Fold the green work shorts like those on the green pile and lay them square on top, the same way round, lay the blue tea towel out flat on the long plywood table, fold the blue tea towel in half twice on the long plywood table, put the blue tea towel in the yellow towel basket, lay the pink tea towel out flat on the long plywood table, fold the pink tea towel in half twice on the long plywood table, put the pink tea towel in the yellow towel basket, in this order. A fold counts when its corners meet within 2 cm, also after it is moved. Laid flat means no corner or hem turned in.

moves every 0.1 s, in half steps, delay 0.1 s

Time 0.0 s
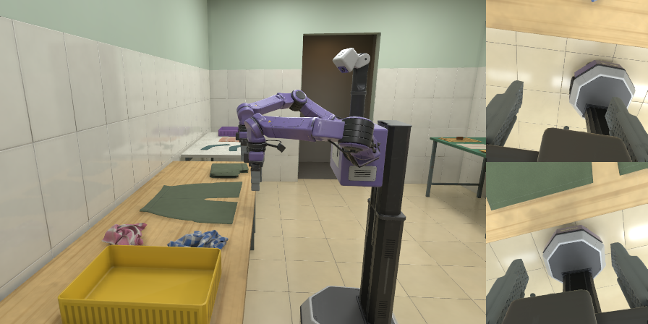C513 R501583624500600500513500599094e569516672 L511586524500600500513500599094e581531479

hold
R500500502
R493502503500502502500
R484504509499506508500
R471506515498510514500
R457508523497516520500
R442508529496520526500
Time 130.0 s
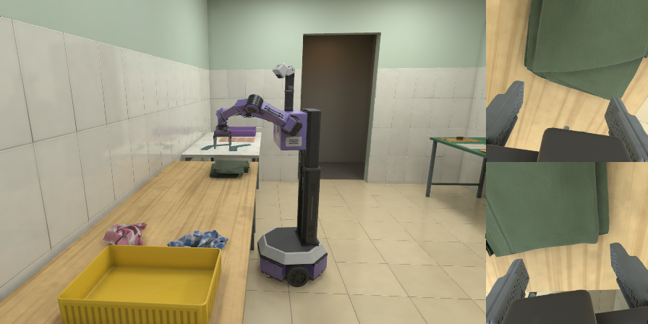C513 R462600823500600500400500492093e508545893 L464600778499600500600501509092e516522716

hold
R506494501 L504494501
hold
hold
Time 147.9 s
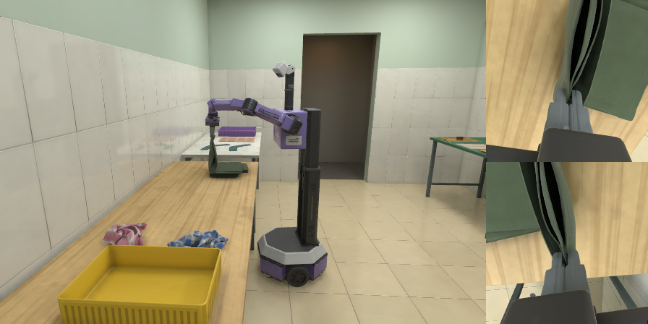C513 R440584829493599493401492493004e506540888 L442584794492599507599508507004e509528734

R402486493497500528500 L392484492497500528500
R404484492497500532500 L396484492497500532500
R414484493496500536500e487516482 L408484494498502534500
R432486494498500536500e498512500 L426486495498500536500
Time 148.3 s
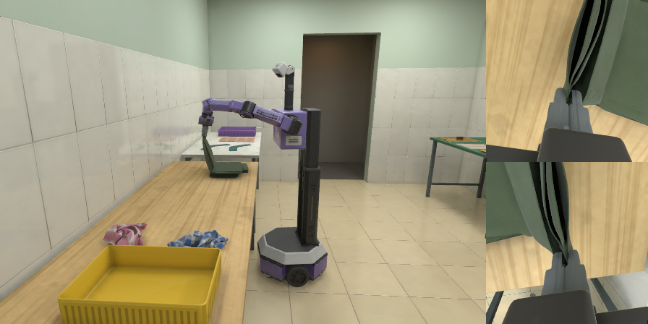C513 R426582828481598492402480493004e503541882 L427582793480598505598520507004e508534743

R450490496498500534500e502514513 L444488496498502536500
R468492497498500526500e507506517 L464490498
R486496498498498514500e502504511 L484494499
R504500501500500498500 L504500501500500498500
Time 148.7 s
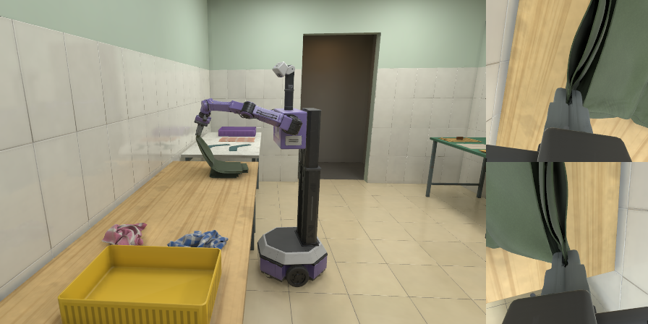C513 R417581827464593490407464494004e503543882 L417581792463593505593536506004e508534744

R520504503501500482500 L520504501501500484500
R538508504502500474500 L542508503502500474500
R556512506503500468500 L560512502501500468500
R576514505502500466500 L583514504502500466500e499492471
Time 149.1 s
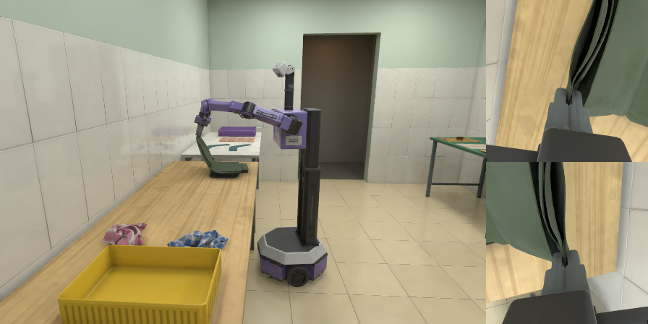C513 R418581827469595490405468493004e503542881 L419581792467594505594532506004e508534745

R590516505502500466500 L598516507502500466500e502484456
R596518506501500468500 L606518508503500468500
R592518508503498472500e515500533 L602518507503500472500
R576514507502498478500e511504528 L584514504502500478500
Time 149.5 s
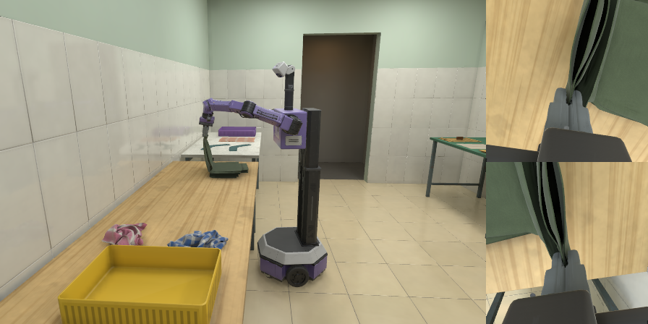C513 R433584828487599492401487493004e505541886 L434584793486599506599514506004e508531737

R556510506503500484500e510502522 L564510503501500484500
R534506502502500490500 L540506501500500490500
R518504501
hold
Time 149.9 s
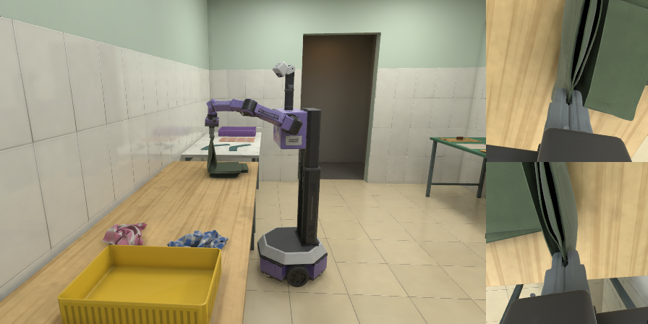C513 R441586829495600493400495493004e506541888 L444586794494600507600506507004e509529733

hold
hold
hold
hold
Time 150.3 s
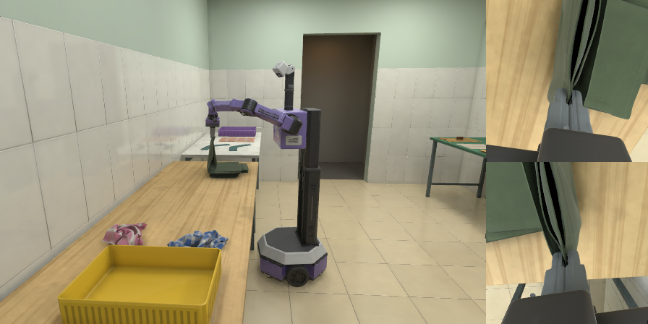C513 R442586829496600493400495493004e506541889 L444586794495600507600505507004e509529733

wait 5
R508500499 L508500501
R516504501 L516504501
R534510502500500502500 L532510501500500502500
R550516503499500504500 L550516503499500504500
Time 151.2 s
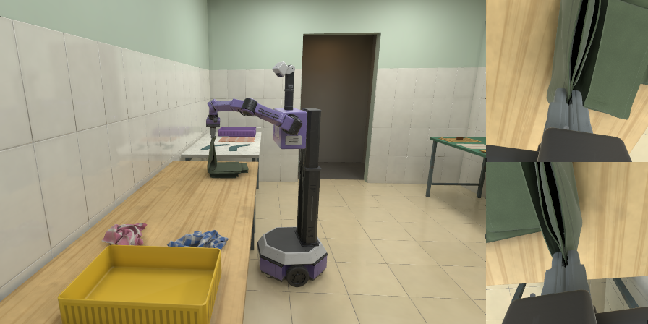C513 R443587829495600493400495493004e507541890 L446587794494600507600505507004e509528732

R572524504499500506500 L570524506499500506500e516476454
R586532507499500508500 L586532507501500508500
R598542507499500508500 L598542509501500508500
R600550507499500508500e546524565 L602550507501500508500
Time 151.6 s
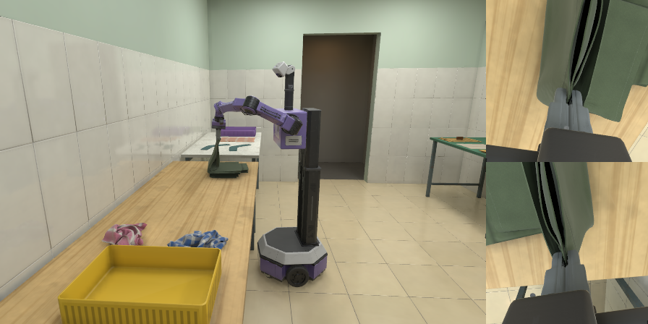C513 R453590830492599492401491493004e511542897 L455590795490599506599509507004e511525726

R601556505499500508500e543530558 L600556507499500508500
R596562506499500506500 L596562506499500506500
R592570506499500504500 L592570506499500506500e508490489
R590578507499500504500 L590578505e503498496
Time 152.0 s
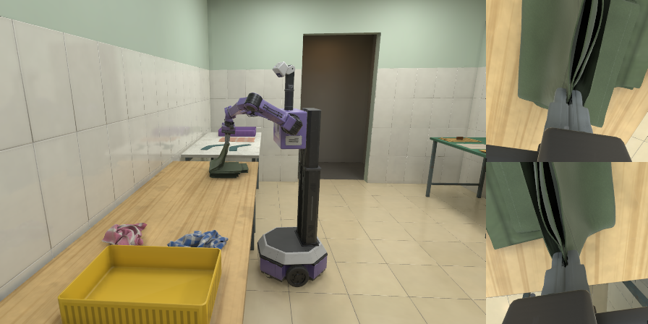C513 R470600831487599492401486493004e519547908 L472600796485599506599514507004e514520721

R586584505 L586584505499500504500e499502506
R583588504499500504500 L582588506e495504515
R579586503 L578588505500500502500e492506523
R574584505 L572584504500500502500e491508527
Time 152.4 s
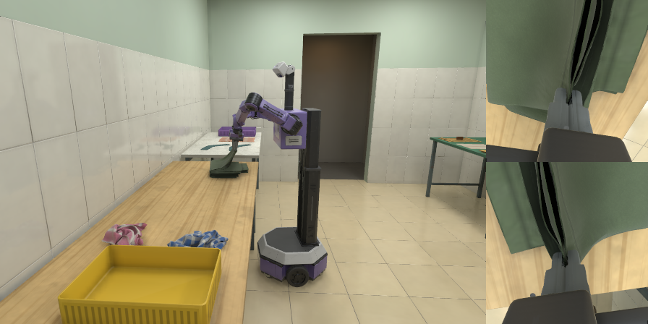C513 R483614832484598492402484493004e524552913 L485614797483598505598516507004e514520722

R568580506500500502500 L568580504e489510531
R564578505 L564576505e488512534
R558572504 L558572504e488514534
R552566503 L552566503e488516534
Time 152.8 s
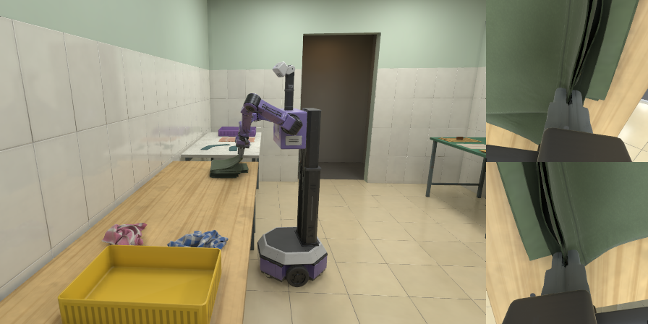C513 R492625832484598491402483493004e527556915 L494625797483598505598517507004e513522726

R546558502 L544558502e490516533
R538548502 L538548502e491514529
R530538501 L530538501e494512523
R522528502 L524528502e495510517
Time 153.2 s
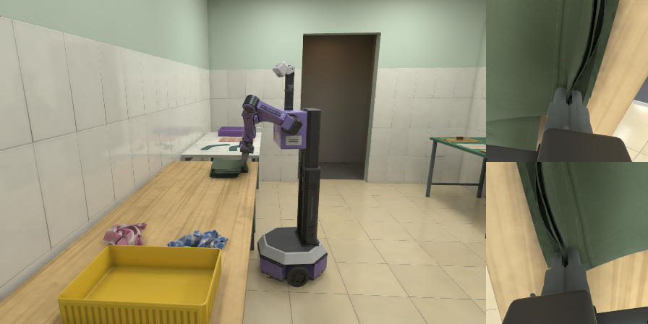C513 R499634833483598491402483493004e529561917 L502635798483598505598517507004e511524732

R516518501 L516520501
R510510500
hold
L502502500
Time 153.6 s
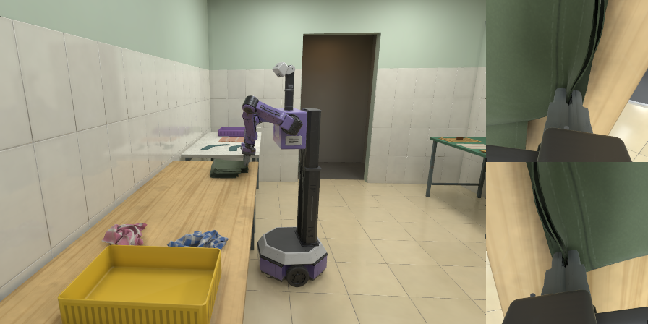C513 R501637833484598491402483493004e529562917 L503637798483598505598517507004e510525734

hold
hold
R500500500500500500507 L500500500500500500507
R500500500500500500510 L500500500500500500510
R502502500500500500504 L502500500500500500504
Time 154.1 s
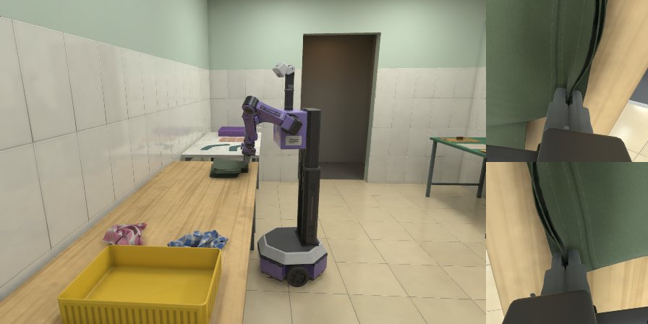C513 R501637833484598491402483493014e529562917 L504637798483598505598517507014e510525734

hold
R504502501502500498508 L504500499502500500508
R506500501502500498515 L506500499502500498515
R508500501 L508500499
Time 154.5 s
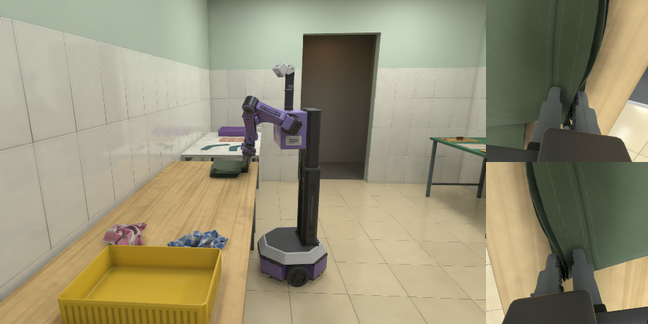C513 R502637833484598492402483493023e529562917 L504637798483598506598517507023e510525734

R510498500500500498506 L510498500500500498506
R514496500501500496500 L516496501501500496500
R518490501501500492504 L520490501499500494504
R524480502502500490500 L524480502500500490500
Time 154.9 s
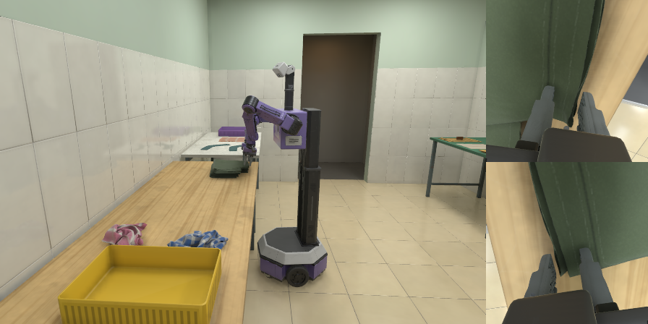C513 R503637833485599492401485493033e529562917 L506637798484599506599515507033e510525734

R524466502500500488517 L524466502500500488517
R514448500500500486500 L514448500502500486500
R498432498501500484516 L500432500503500484516e509490449
R482420499501500482500 L482420497501500482500e508492441
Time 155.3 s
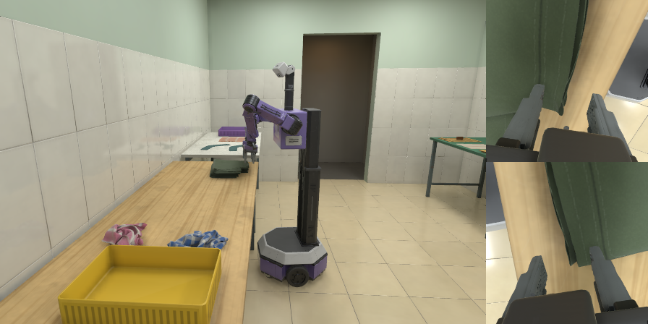C513 R506632833492599493401491493063e530560917 L509631798490599507599509507063e511523731

R468414497503500482506 L468416495501500484506e510494443
R464418500 L462422485498500487500e513490449
R461424505503498492505 L461428477497500493505e516488456
R460432509 L460436463
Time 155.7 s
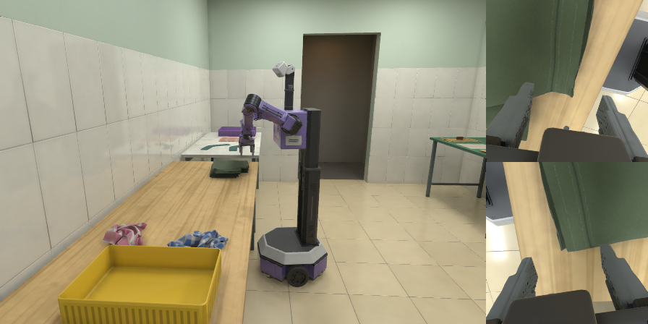C513 R502619833500600494400499493077e528554916 L504619797498600507600501507077e513522722

R459436513504498499505 L458440448494498499505
R458440517506500501500 L455446431
R458444521506500501506 L454450415494498499506
R457450525506500501500 L452456400494500499500e536496419
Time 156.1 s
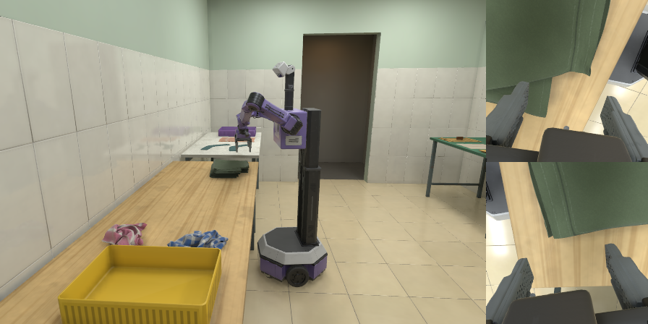C513 R496609835500600496400500492088e527549915 L498610789499600504600501508088e516519714

R459456527506500501504 L450462388494500499504e541504414
R460462530 L452470380494500501500e543510414
R462468532504498501500 L454476380494498501500e544512418
R469478527 L463484398
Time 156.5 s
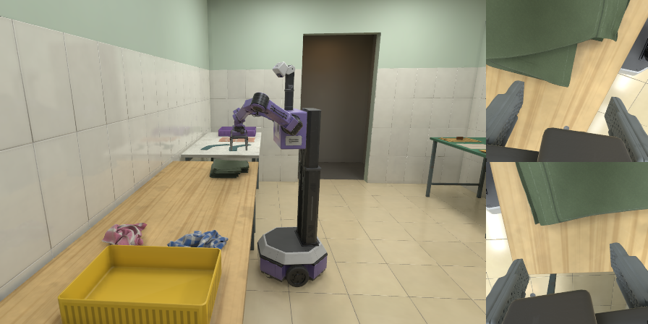C513 R489602840500600499400500492092e528546915 L490604772499600502600501508092e522519701

R476486522 L473492422
R485492514502500500500 L484496453
hold
hold
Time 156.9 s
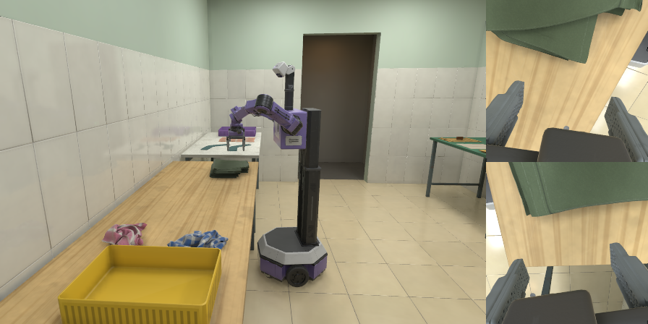C513 R486600843500600500400500492092e528546915 L486602761499600501600501509092e528521692

L498500498498500500500
hold
hold
hold
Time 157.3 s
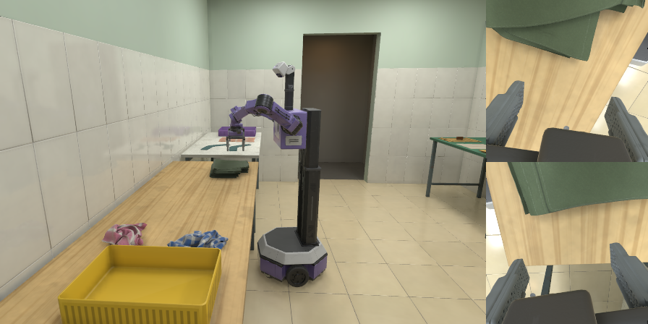C513 R485600843500600500400500492092e528546915 L485602760499600500600501509092e528521692

B500500504
B500500510
B500500519
B500500527
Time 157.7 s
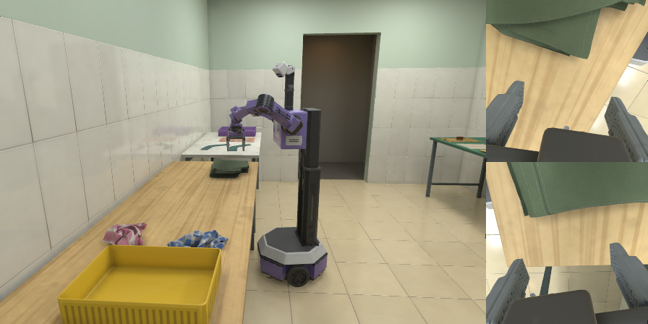C513 R484600842500600500400500490092e527546915 L486602758499600500599501510092e529521691

R500500498 L501500496 B500500535
B500500541
R500500498 B500500548
R500500498 B500500554
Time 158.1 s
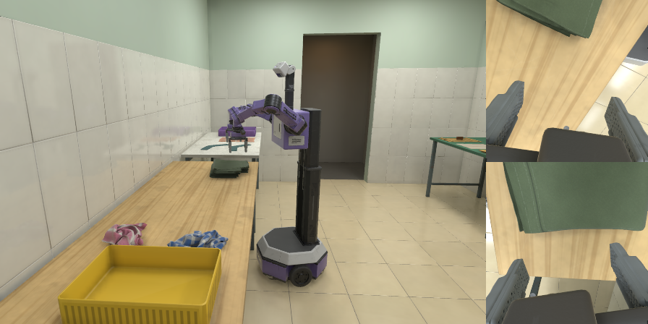C513 R480600830500600500402500479092e516546908 L491602747499600500598501521092e539521686

B500500560
B500500565
R500500498 L502500498 B500500570
B500500575
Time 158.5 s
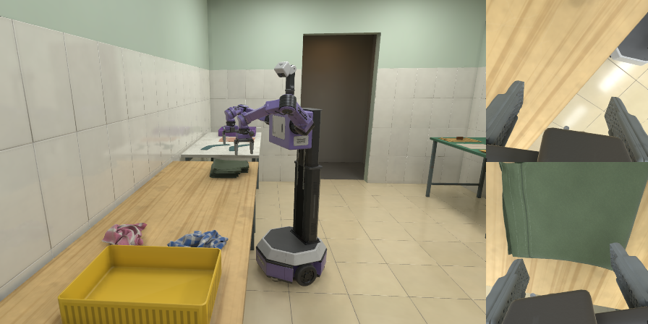C513 R476600809500600500407500462092e498546893 L501602730499600499592501538092e559521679

B500500578
B500500581
B500500583
B500500586
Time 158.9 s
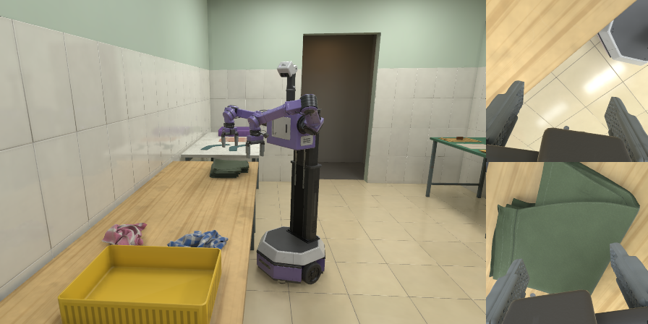C513 R476600779500600500421500439092e473546863 L522602709499600499579501561092e594521675

B500500586
B500500586
B500500586
B500500585
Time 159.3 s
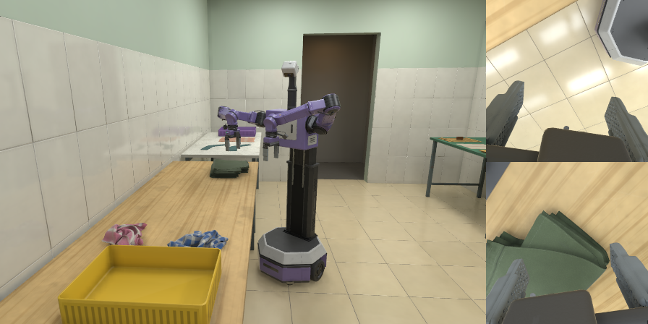C513 R484600751500600500438500421092e460546831 L546602695500600499561501579092e624521680

B500500583
B500500580
B500500576
B500500572
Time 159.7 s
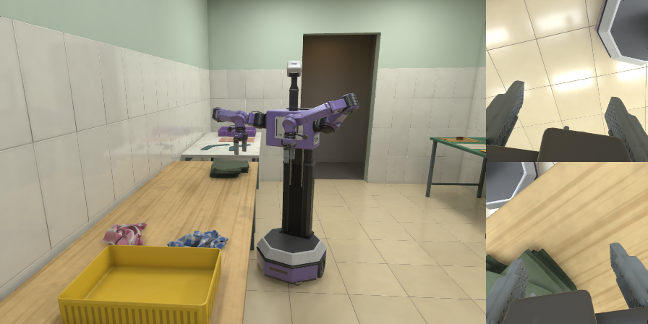C513 R496600730500600500456500410092e456546807 L568602688500600499543501590092e645521688

B500500567
B500500563
B500500557
B500500551
